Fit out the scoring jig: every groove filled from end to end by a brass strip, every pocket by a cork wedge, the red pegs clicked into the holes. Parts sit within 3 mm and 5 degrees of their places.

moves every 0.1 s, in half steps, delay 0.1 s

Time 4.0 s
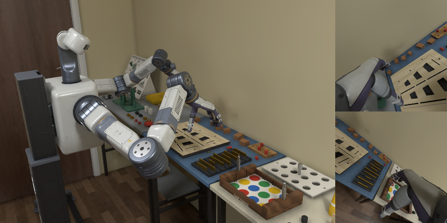C520 R526626552500600500587500549096t515488623i521606624m504606625r487607622l472604602e479616471 L509628673500600500413500451096t515512623i521394624m504394625r487393622l472396602e427621700

hold
R500496500 L500496500
R500486500e500484500 L500484500e500484500
R500470500e498466499 L500470500e500468500
R500456500e500456500 L500456500e500456500
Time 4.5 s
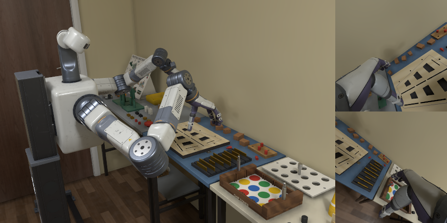C520 R527624552500600500587500549096t515488623i521606624m504606625r487607622l472604602e479615471 L509625673500600500413500451096t515512623i521394624m504394625r487393622l472396602e427620700

R498446499e506458506 L498448499e503452499
R500452500e506464506 L500452500e503456499
R502456501e504464505 L502456501e501458498
R502460501e500458500 L500460500e500458500
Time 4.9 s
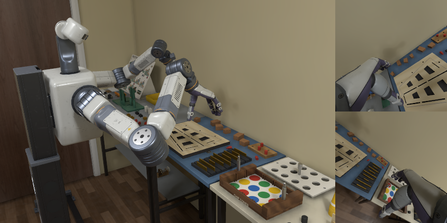C520 R526613552500600500587500549096t515488623i521606624m504606625r487607622l472604602e480607472 L509615673500600500413500451096t515512623i521394624m504394625r487393622l472396602e427610700

R500458500e498456499 L500460500e500458500
R498456499e500458500 L498456499e500458500
R499458502e502458501 L500456500e500458500
R500460500e500460500 L500460500e500460500
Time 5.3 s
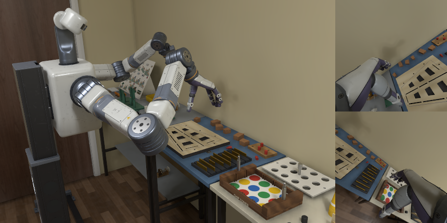C520 R526605552500600500587500549096t515488623i521606624m504606625r487607622l472604602e480598472 L509607673500600500413500451096t515512623i521394624m504394625r487393622l472396602e427601700

R500462500e498460499 L500464500e500462500
R500468500e496456495 L500468500e497464501
R500478500e490460492 L500478500e496472503
hold
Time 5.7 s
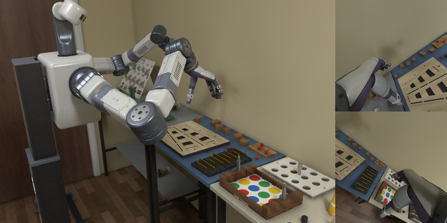C520 R526597552500600500587500549096t515488623i521606624m504606625r487607622l472604602e480589472 L509598673500600500413500451096t515512623i521394624m504394625r487393622l472396602e427593700

hold
hold
hold
hold
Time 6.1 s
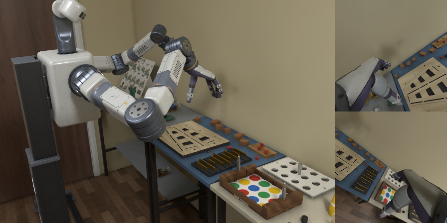C520 R527596552500600500587500549096t515488623i521606624m504606625r487607622l472604602e479586471 L509598673500600500413500451096t515512623i521394624m504394625r487393622l472396602e427591700

B500500499
B500499494
B500498486
B500496477
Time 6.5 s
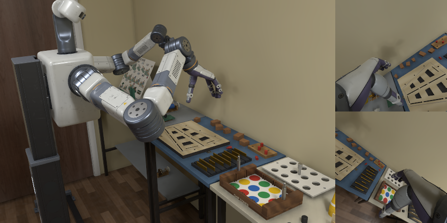C520 R526596551500600500588500548096t515488623i521606624m504606625r487607622l472604602e479586470 L510598671500600500412500452096t515512623i521394624m504394625r487393622l472396602e428591699

B500494469
B500493461
B501492453
B501490446
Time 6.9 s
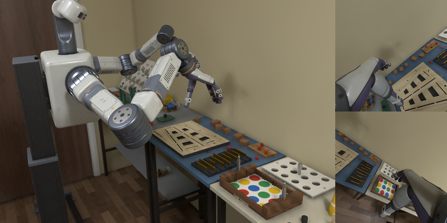C520 R524596534500600500592500539096t515488623i521606624m504606625r487607622l472604602e470586460 L520598656500600500408500461096t515512623i521394624m504394625r487393622l472396602e439591693

B501489440
B502488434
B503487430
B504485425
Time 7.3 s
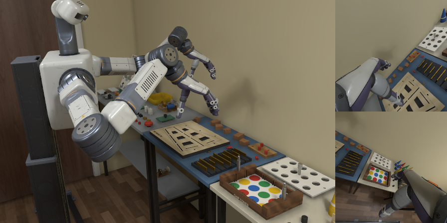C520 R516596505500600500598500521096t515488623i521606624m504606625r487607622l472604602e450586443 L535598625500600500402500479096t515512623i521394624m504394625r487393622l472396602e461591678

B505485423
B507485420
B507485418
B508485417
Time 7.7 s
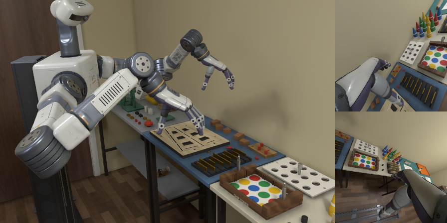C520 R501596471500600500600500497096t515488623i521606624m504606625r487607622l472604602e422586427 L547598583500600500400500503096t515512623i521394624m504394625r487393622l472396602e487591652

B509486417
B510487418
B510488420
B510488422
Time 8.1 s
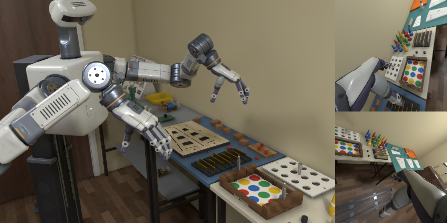C520 R480596443500600500597500476096t515488623i521606624m504606625r487607622l472604602e390586417 L550598543500600500403500524096t515512623i521394624m504394625r487393622l472396602e509591619

B511490426
B511492432
B510493436
B509494442
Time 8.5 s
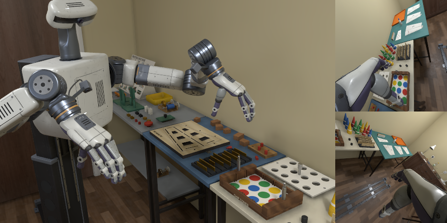C520 R455596422500600500589500455096t515488623i521606624m504606625r487607622l472604602e361586416 L546598503500600500411500545096t515512623i521394624m504394625r487393622l472396602e522591587

B508495448
B507496455
B505497463
B504498471
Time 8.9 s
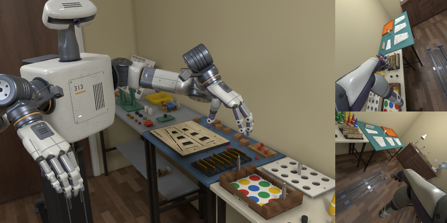C520 R434596410500600500580500440096t515488623i521606624m504606625r487607622l472604602e342586420 L537598475500600500420500560096t515512623i521394624m504394625r487393622l472396602e528591563

B503499479
B502499488
hold
hold
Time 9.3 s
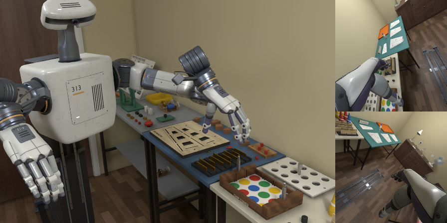C520 R426596407500600500577500436096t515488623i521606624m504606625r487607622l472604602e334586423 L533598466500600500423500564096t515512623i521394624m504394625r487393622l472396602e529591553

hold
hold
hold
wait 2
Lr500504501
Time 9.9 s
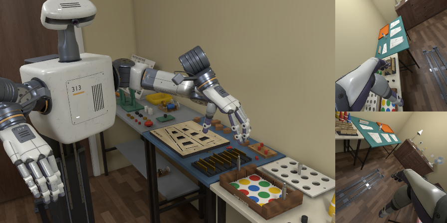C520 R427596407500600500577500436096t515488623i521606624m504606625r487607622l472604602e334586423 L533598467500600500423500564096t515512623i521394624m504394625r487393622l472396602e529591553

Li501500500m501500500r500524499l501512505
Li502500500m502500500r501558481l505543504
Lr502560455l507563481
Li502500500r502540450l505551457
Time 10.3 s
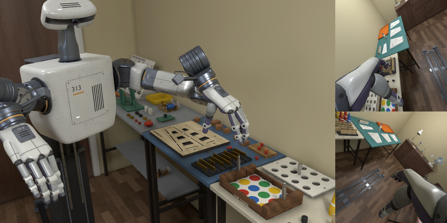C520 R427596407500600500577500436096t515488623i521606624m504606625r487607622l472604602e334586423 L533598467500600500423500564096t515512623i522395624m505394625r487436614l475423609e529591553

Lr502512466l503524457
hold
Ll501499491
L500508500500504500500t500492501i500511501m500508500r500500495l500499495
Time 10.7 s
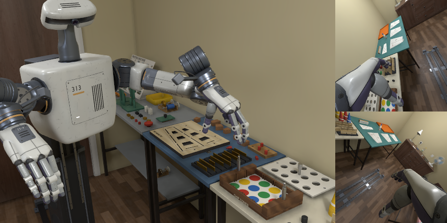C520 R427596407500600500577500436096t515488623i521606624m504606625r487607622l472604602e334586423 L533598467500600500423500564096t515512623i524395624m506394625r490460570l479462563e529591553

L500532500500518500500t500488501i500515501m500512500
L500562500500532500500t500488501i500514500m500512500
L502590501500544500500t500488500i500511500m500512500
L502600501500546500500t500487500i500512500m500512500
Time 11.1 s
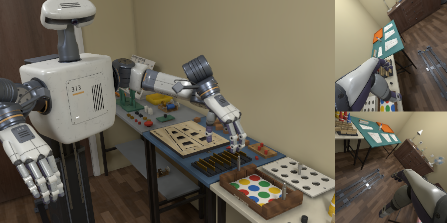C520 R427596407500600500577500436096t515488623i521606624m504606625r487607622l472604602e334586423 L533607466500600500435500576077t515500624i524410625m506406625r490460566l478461559e529596557

L500590500500538500500t500487500i500513500m500512500
L498570499499526502500t500488500i500512500m500512500
L500552500499516502500t500489500i500512500m500512500
L500536500t500490500i500512500m500512500
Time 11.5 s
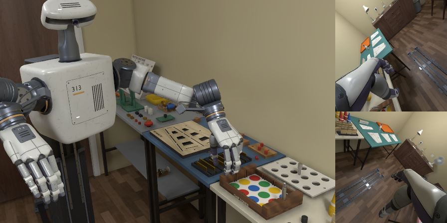C520 R427596407500600500577500436096t515488623i521606624m504606625r487607622l472604602e334586423 L533624467500600500456499590047t515485624i524425625m506421625r490460566l478461559e528606565

Lt500491500i500512500m500512500
Lt500491500i500506500m500512500
L500500500t500490500i500505500m500505500
Lt500491500m500505500
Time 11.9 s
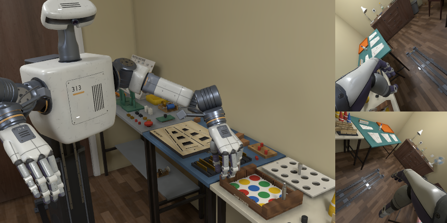C520 R427596407500600500577500436096t515488623i521606624m504606625r487607622l472604602e334586423 L533628467500600500457500591025t515476624i524437626m506434626r490460566l478461559e528608566

Lt501491497i499507498m500505498r500499499
Lt500499500i500501500m500503500r500499500
Lt501490497i499505498m500505498
Lt500502500i500499500m501500500r500500501e490520492
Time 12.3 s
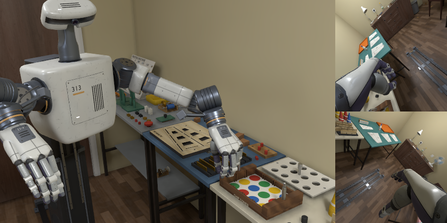C520 R427596407500600500577500436096t515488623i521606624m504606625r487607622l472604602e334586423 L533628467500600500457500590010t516466623i523441625m506440625r490460565l478461559e528609566

L500498500t501486495i499507498m500507497r500500498l501500499e477542483
L498500499500502500500t499505502i501496501m500498501r500501500l501500500e471550477
Le469546474
Lr500500501l500500501e470542476
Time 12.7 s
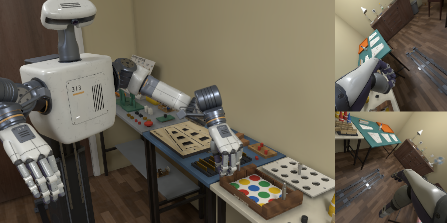C520 R427596407500600500577500436096t515488623i521606624m504606625r487607622l472604602e334586423 L533628467500600500458500591002t516461622i523443624m506443624r490460565l479461559e524615563

Li500498501
hold
L502500501
hold
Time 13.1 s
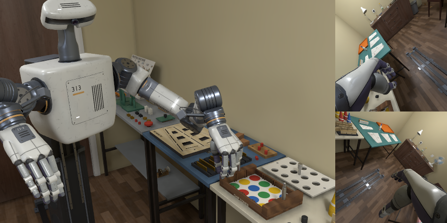C520 R427596407500600500577500436096t515488623i521606624m504606625r487607622l472604602e334586423 L533628467500600500458500591012t515467624i524439626m506440625r490460566l479461560e520621560

L500500500
L499502506500502500500
L496510537498514499500
L494522572498528499500
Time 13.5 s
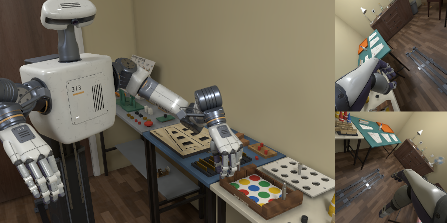C520 R427596407500600500577500436096t515488623i521606624m504606625r487607622l472604602e334586423 L533628468500600500460500591012t515467624i524439626m506440625r490460566l479461560e520621561

L496532603498538499500
L493538620498546499500
L492540626500548500500
L492540626499550502500e478502632
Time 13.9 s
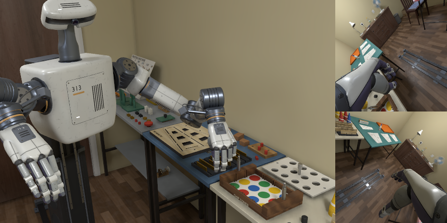C520 R427596408500600500577500436096t515488623i521606624m504606625r487607622l472604602e334586423 L532635490501600498488502599012t515467624i524439626m506440625r490460566l479461560e520625583

L491540623499550502500
L491542623499548502500
L493544624499548502500
L493546624499548502500
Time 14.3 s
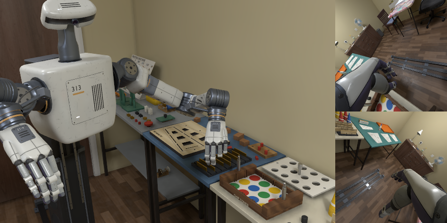C520 R427596407500600500577500436096t515488623i521606624m504606625r487607622l472604602e334586423 L530644516500600497523503597012t515467624i524439626m506440625r490460566l479461560e515623610

L493546624499548502500
L492546621499548502500
L492550621499548502500e465462567
L493554620499548502500
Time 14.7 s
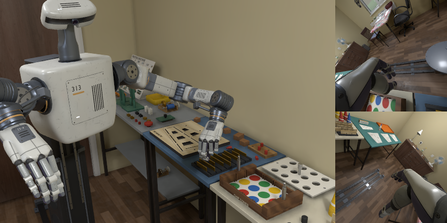C520 R427596407500600500577500436096t515488623i521606624m504606625r487607622l472604602e334586423 L529653542499600496556504583012t515467624i524439626m506440625r490460566l479461560e508614631

L493556620501546503500
L494558613501544503500
L496558594501536503500
L497556571501528503500
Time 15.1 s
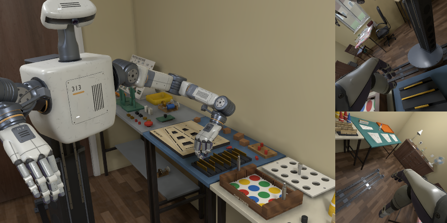C520 R427596408500600500577500436096t515488623i521606624m504606625r487607622l472604602e334586423 L528665566496600496579506561012t515467624i524439626m506440625r490460566l479461560e502607641

L497548542502516501500
L498540520502508501500
L500522504
hold
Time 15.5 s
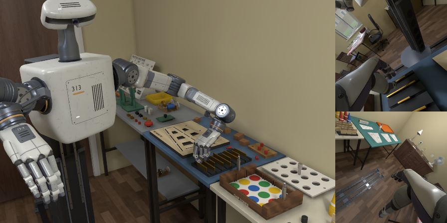C520 R427596407500600500577500436096t515488623i521606624m504606625r487607622l472604602e334586423 L527675574495600497585506552012t515467624i524439626m506440625r490460566l479461560e500608643

L500500500
hold
L500502500
L497508501
L496516500
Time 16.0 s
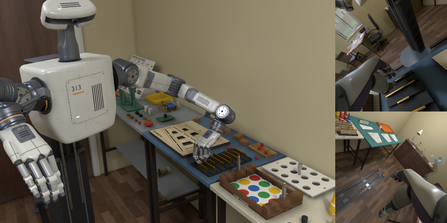C520 R427596407500600500577500436096t515488623i521606624m504606625r487607622l472604602e334586423 L527675574495600497585506552012t515467624i524439626m506440625r490460566l479461560e500609642

L496520500
L500518500
L501516498
L501512498
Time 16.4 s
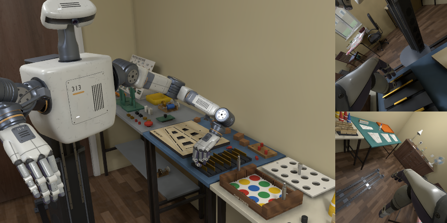C520 R427596407500600500577500436096t515488623i521606624m504606625r487607622l472604602e334586423 L527679574495600497585506552012t515467624i524439626m506440625r490460566l479461560e499611642

L500508500
hold
hold
Lt500498500i500502500
Lt500494500i500506500m500504500
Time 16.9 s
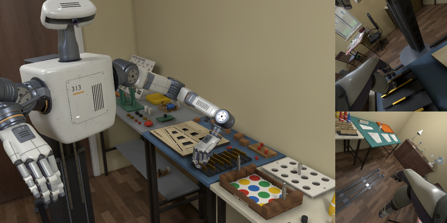C520 R427596407500600500577500436096t515488623i521606624m504606625r487607622l472604602e334586423 L527680574495600497585506552012t515467624i524439626m506440625r490460566l479461560e499612641

hold
Lt500495500i500506500m500504500
Lt500495500i500506500m500504500
Lt500500499i500502499m500504500
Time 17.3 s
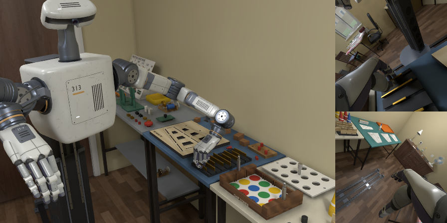C520 R427596407500600500577500436096t515488623i521606624m504606625r487607622l472604602e334586423 L527680574495600497585506552003t515462625i524445626m506443625r490460566l479461560e499612641

Lt500500499m500505500
L500500500t501485495i498509497m500505498l500500499
Lt504464483i495518493m499512492r500500497l500500498
Lt508449467i493526487m498520485l501500497
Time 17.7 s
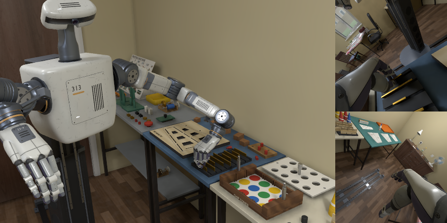C520 R427596407500600500577500436096t515488623i521606624m504606625r487607622l472604602e334586423 L527680574495600497585506552001t515463624i524447625m506447626r490460566l479461560e499612641

Lt509449463i490528484m498523483r500500497
L500496500m498522485r500500497l501499497
L500488500498502499500i490529483m498523484r500500497
L500474500t509451464r500500497l500500498
